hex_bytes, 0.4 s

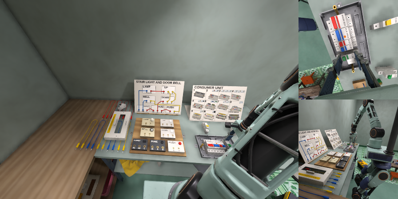R 500 614 293, 1 100 1, 6 -1 100, 44. Base. Camera 696, 0 65 76, 100 0 0

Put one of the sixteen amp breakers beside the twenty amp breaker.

85080387E7E481B801C38800800800
